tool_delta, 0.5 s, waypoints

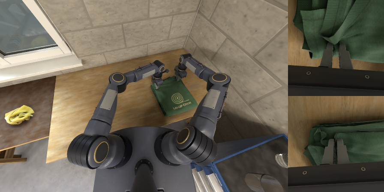R 304 758 592, 2 100 -5, 38 -6 -92, 4. L 108 758 510, 4 99 -10, 38 -10 -92, 11. Base. Head -2 61. Camera 1578, 0 88 48, 100 0 0

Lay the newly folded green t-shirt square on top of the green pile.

R500501502500500499501 L500504502506500500494 B500500500 E500500
